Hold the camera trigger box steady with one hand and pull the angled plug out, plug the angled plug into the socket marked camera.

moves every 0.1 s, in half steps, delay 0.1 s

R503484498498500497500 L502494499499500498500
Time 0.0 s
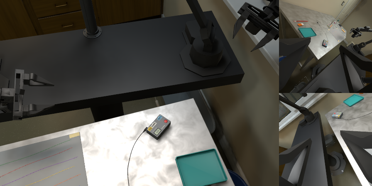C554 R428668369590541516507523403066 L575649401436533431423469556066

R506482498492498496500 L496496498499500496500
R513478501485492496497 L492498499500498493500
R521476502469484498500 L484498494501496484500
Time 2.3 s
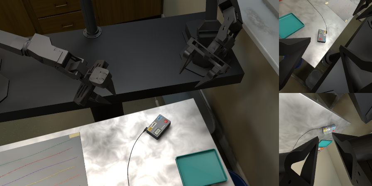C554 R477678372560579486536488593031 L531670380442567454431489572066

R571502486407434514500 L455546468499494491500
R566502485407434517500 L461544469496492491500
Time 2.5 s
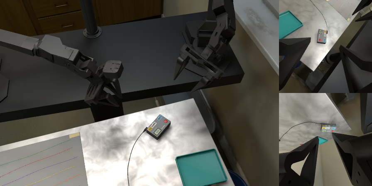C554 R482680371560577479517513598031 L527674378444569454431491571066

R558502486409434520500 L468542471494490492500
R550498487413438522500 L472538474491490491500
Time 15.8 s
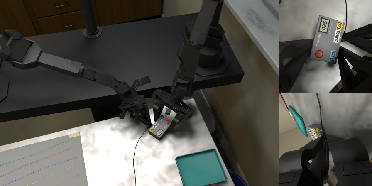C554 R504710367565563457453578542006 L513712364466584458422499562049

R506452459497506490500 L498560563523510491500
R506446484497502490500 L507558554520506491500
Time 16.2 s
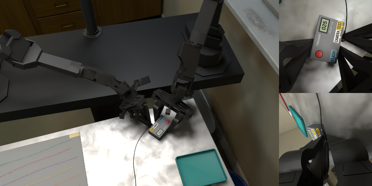C554 R504710367565563457453578542006 L513712364466584458422499562049

hold
hold
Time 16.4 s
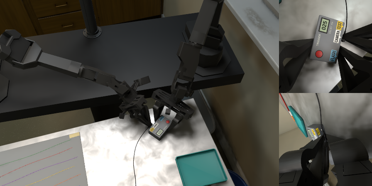C554 R504710367565563456454578543006 L513712364466584458422499562049

hold
R505438514
R500440517499500491500
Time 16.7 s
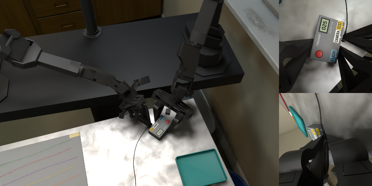C554 R504710368565563456454578543006 L513712364466584458422499562049

R495440523500500493500 L514556547522506489500
R491444526501502494500
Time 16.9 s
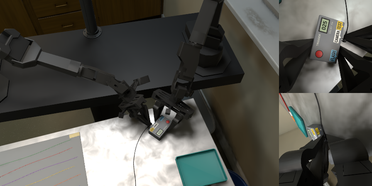C554 R503710368564563456454578543006 L513712364466584458422499562049

R499454523501500494500
R506464513499500496500
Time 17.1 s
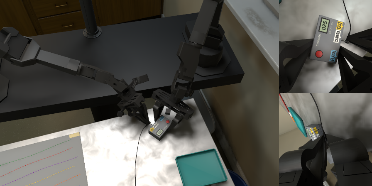C554 R502710370563564456453577544006 L513712364466585459422499562049

R512464496
R511462485498502494500
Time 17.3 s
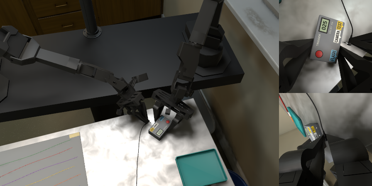C554 R501710371563564456453576544006 L513712364466585459422499562049

R513462484
R510468483
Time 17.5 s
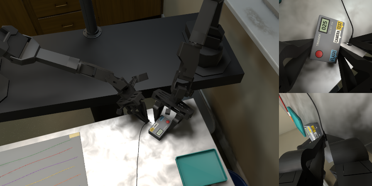C554 R502709371563564456453576544006 L513712364466585459422499562049

R510470486
hold
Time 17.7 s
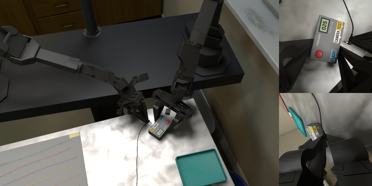C554 R502709370563564456453576544006 L513712364466585459422499562049

hold
hold
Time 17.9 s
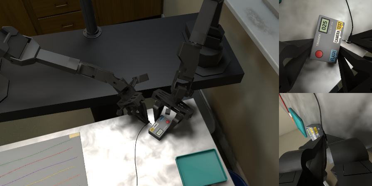C554 R502709370563564456453576544006 L513712364466585459422499562049

R507454495499500491500
R504446495499500488500 L514558547
R503464493500500490500
R500478490500500493500
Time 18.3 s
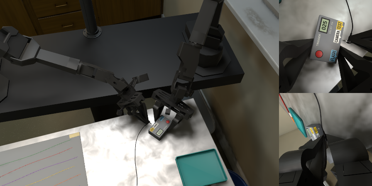C554 R501710370563564456453576544006 L513712364466585459422499562049

R507470485
R513460484
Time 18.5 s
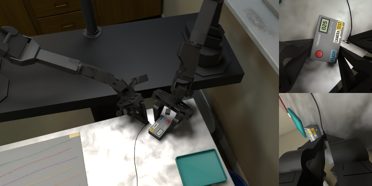C554 R501711370563564456453576544006 L513712364466585459422499562049

R517458486499500491500
hold
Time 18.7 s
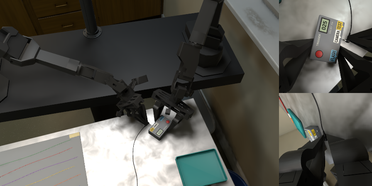C554 R501710369563564456453576544006 L513712364466585459422499562049

hold
hold
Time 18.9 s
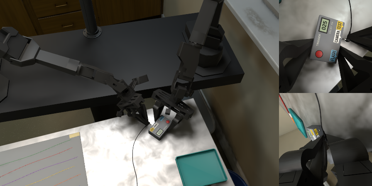C554 R502710369564564456454577544006 L513712364466585459422499562049

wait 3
R514466495500500493500
R517466496
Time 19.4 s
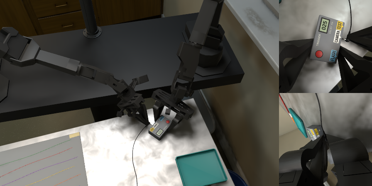C554 R502709369564564456454577545006 L513712364466585459422499562049

R517466496
R515468494
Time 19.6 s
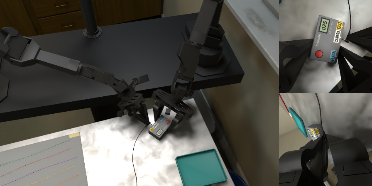C554 R503709369564564457454577545006 L513712364466585459422499562049

R514468492
R514468492498502494500
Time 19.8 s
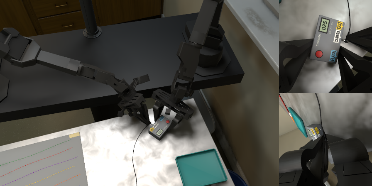C554 R503709369564564457454577545006 L513712364466585459422499562049

R516468491
R515468490497502492500
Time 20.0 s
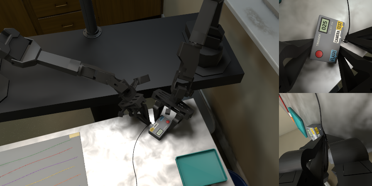C554 R503709368563564456454576545006 L513712364466585459422499562049

R516464484
R514460478496502491500
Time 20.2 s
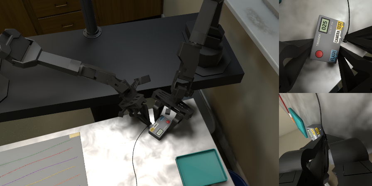C554 R503710368563564456454576545006 L513712364466585459422499562049

R513460476
hold
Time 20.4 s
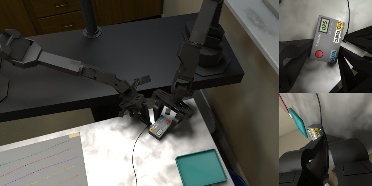C554 R504710368563564456454577545006 L513712364466585459422499562049

hold
R515456465496502488500 L508560556524508488500
R516452454 L502562565525512490500
R518446438495502486500 L495564572526514489500
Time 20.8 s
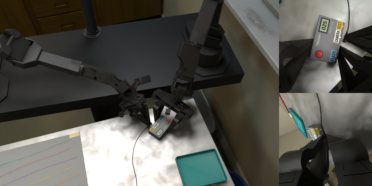C554 R504710368563564456454577545006 L513712364467585459422499562049

R516438422494504485500 L488566580529518489500
R512434413493508483500 L482566586
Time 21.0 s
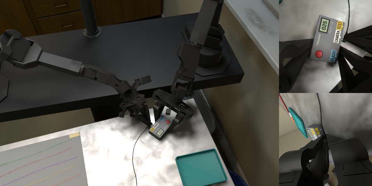C554 R504710367563564456454577544006 L513713364467585459422499562049

R511430404 L476568591531522488500
L473568593
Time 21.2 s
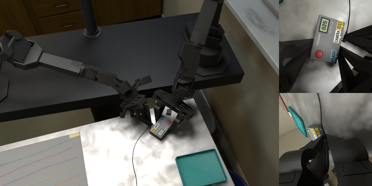C554 R505710367564564456454577544006 L514713364467585459421499562049

R507430407 L471568591
R508434418 L474564585526520489500
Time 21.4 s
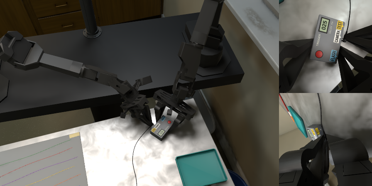C554 R505709367564564456453577544006 L514713364467585459421499562049

R509460499500500493500 L497486492497500502500
hold
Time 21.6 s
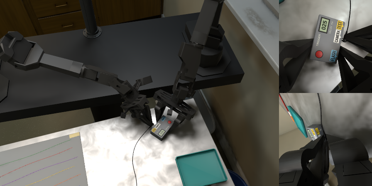C554 R505710367564564456453577544006 L515713364467585459421499562049

hold
hold
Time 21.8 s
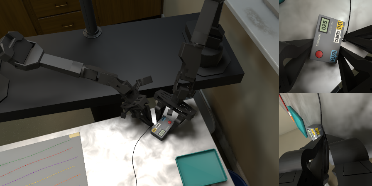C554 R505709367564564456454577544006 L515713364467585459421499562049

hold
R507452495497498490500 L504520519509502496500
R504444492495496486500 L510546542521504492500
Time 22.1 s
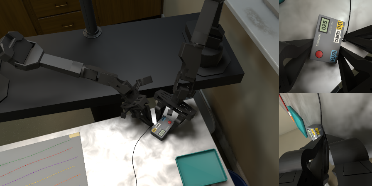C554 R505710367564564456454577544006 L515713364467585459421499562049

R504442485494496485500 L510554552523504491500
R504442478494496485500 L507556554523506491500
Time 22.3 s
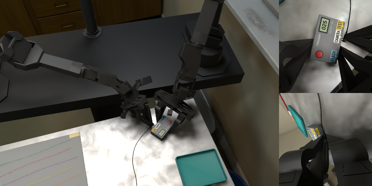C554 R505710367565562457454578543006 L515713364467586460422499562049

R504452470494498487500 L506558557523506491500
R505462465 L503558559524508493500
